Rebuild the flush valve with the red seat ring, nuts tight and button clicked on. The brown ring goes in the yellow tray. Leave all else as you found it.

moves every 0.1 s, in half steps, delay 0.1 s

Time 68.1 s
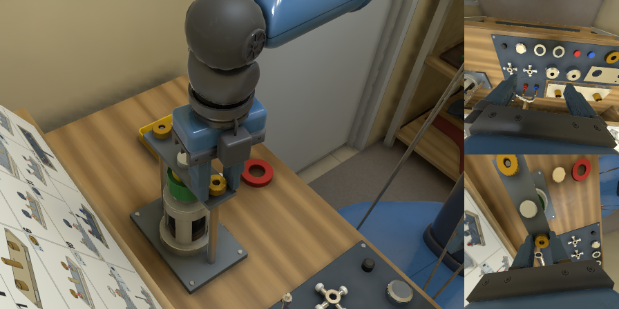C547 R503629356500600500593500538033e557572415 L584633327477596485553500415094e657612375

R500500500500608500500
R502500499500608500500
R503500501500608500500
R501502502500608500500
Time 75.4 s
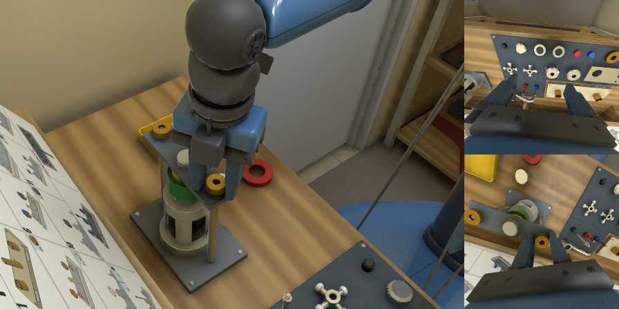C547 R503629356500600500590500457033e557572415 L584633327477596485553500415094e657612375

R501500502500608500500
R500500500500608500500
R500500500500608500500
R502500499500608500500
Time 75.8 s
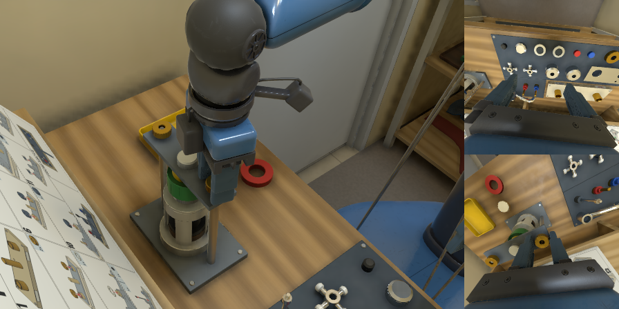C547 R503629356500600500528500404033e557572415 L584633327477596485553500415094e657612375

R503500501500610500500
R500500500500610500500
R500502500500608500500
R500500500500608500500
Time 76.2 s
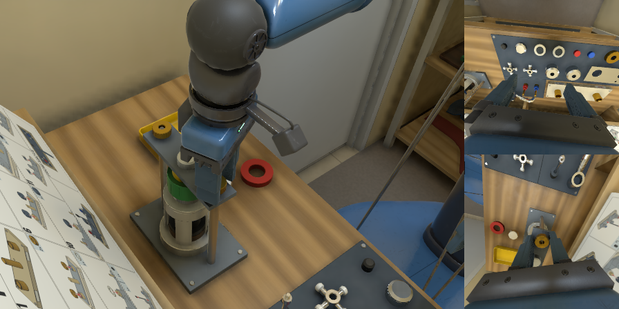C547 R503629355500600500447500415033e557572415 L584633327477596485553500415094e657612375

R500500500500608500500
R500500500500608500500
R501502502500610500500
R501500502500608500500
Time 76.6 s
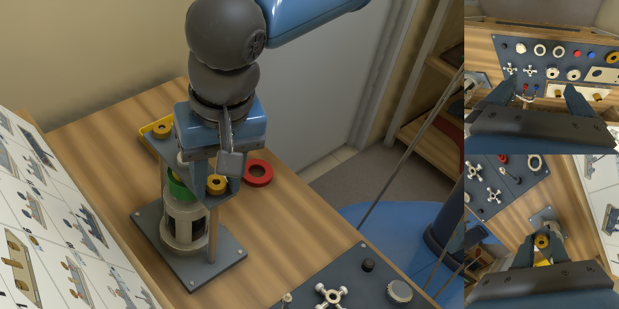C547 R503629355500600500402500482033e556571415 L584633327477596485553500415094e657612375

R500500500500600500500
R500500500500562500500
R500500500501522502500
hold
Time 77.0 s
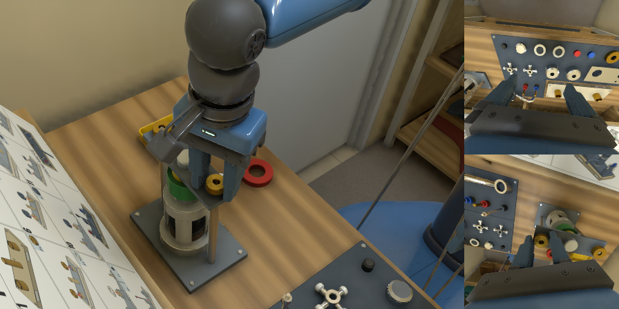C547 R503629355500600500412500548033e556571415 L584633327477596485553500415094e657612375

R500502500500500500480
hold
hold
hold
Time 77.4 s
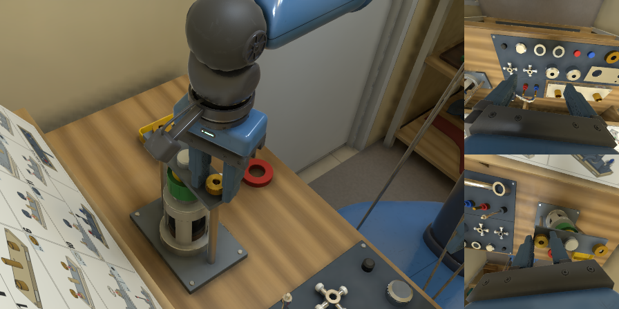C547 R503629355500600500414500550033e557571415 L584633327477596485553500415094e657612375

hold
hold
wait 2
R500500500500456500500
R500500500500412500500
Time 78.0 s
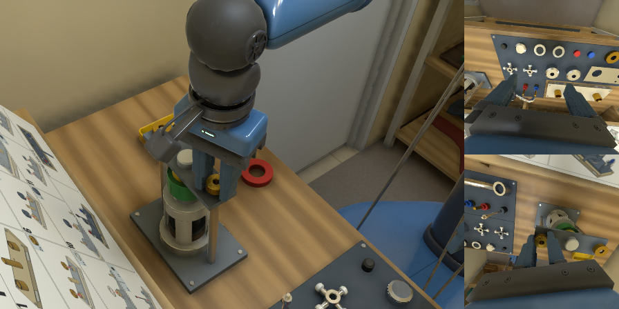C547 R503629355500600500411500546024e557571415 L584633327477596485553500415094e657612375

R500500500500398500500
R500500500500398500500
R498500501500398500500
R498500501500398500500
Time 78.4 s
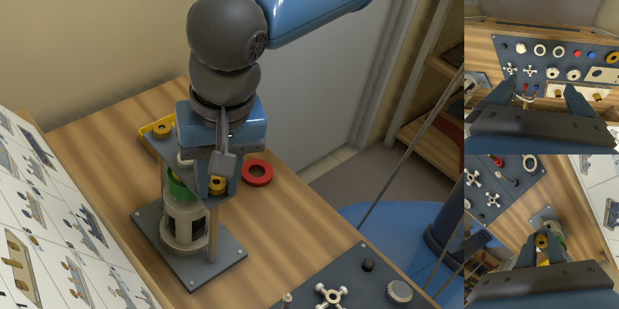C547 R503629355500600500404500471024e557571415 L584633327477596485553500415094e657612375

R498500501500398500500
R500500500500396500500
R500500500500396500500
R500500500500398500500
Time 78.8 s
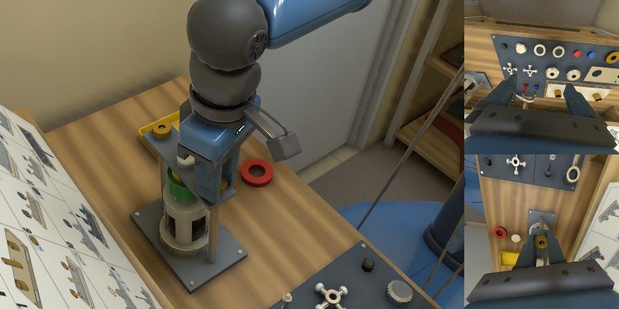C547 R503629355500600500454500411024e557572415 L584633327477596485553500415094e657612375

R498500501500398500500
R498500501500398500500
R498500501500398500500
R500500500500398500500
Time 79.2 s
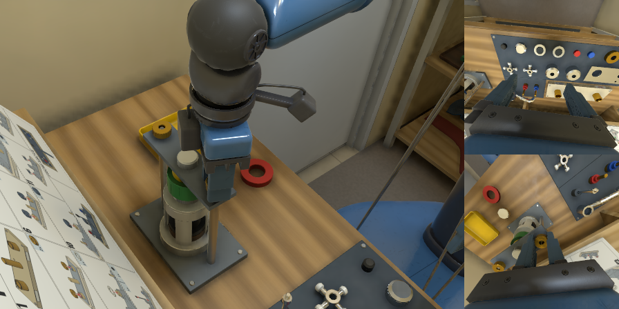C547 R503629355500600500530500405024e557572415 L584633327477596485553500415094e657612375

R500500500500398500500
R500500500500398500500
R500500500500396500500
R500500500500396500500
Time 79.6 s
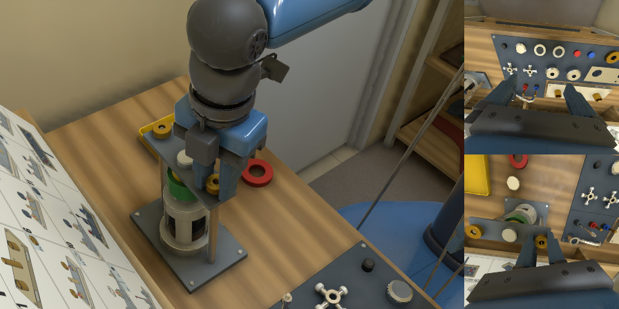C547 R503629355500600500589500454024e557572415 L584633327477596485553500415094e657612375

R500500500500398500500
R501502502500398500500
R501502502500398500500
R500500500500404500500
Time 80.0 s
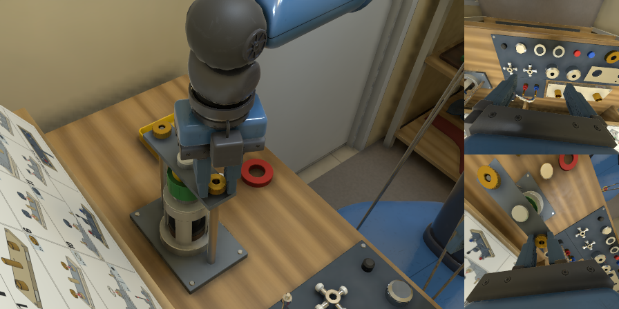C547 R503629355500600500595500531024e557572415 L584633327477596485553500415094e657612375

R500496500500440500500
R500492500
hold
hold
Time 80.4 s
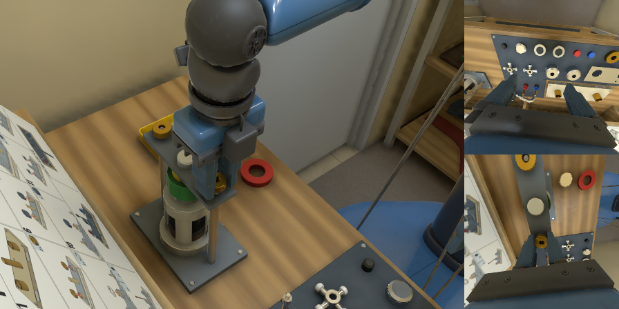C547 R503628355500600500578500563024e557572415 L584633327477596485553500415094e657612375

hold
R501484502
R505468504500502500500
R519466519500512500500
R536474536500522500500
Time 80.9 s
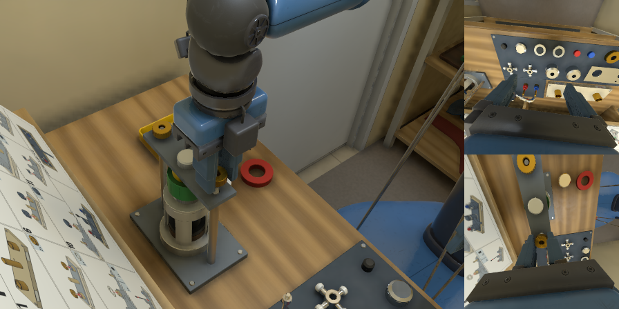C547 R504625356500600500578500562024e557572415 L584633327477596485553500415094e657612375

R550496551500528500500
R557520559502534499500
R554542558502536499500
R548556553502536499500
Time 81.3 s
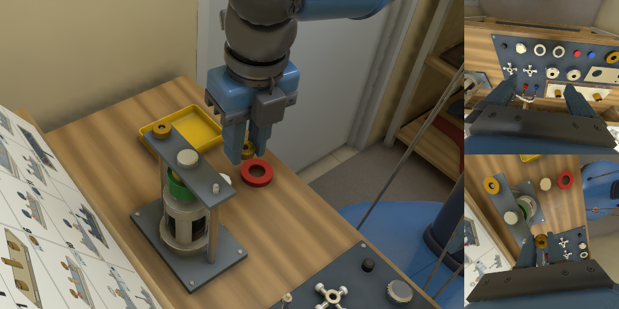C547 R514623366500600500590501545024e565586424 L584633327477596485553500415094e657612375

R544568546502536499500
R537574538500536500500
R531578532500536500500
R528580527500536500500
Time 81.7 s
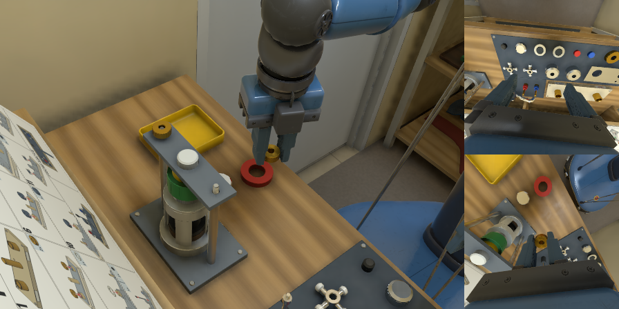C547 R523638376500600500598500518024e575598435 L584633327477596485553500415094e657612375

R523584523500536500500
R518588517500536500500
R512588512500536500500
R508584509498532501500
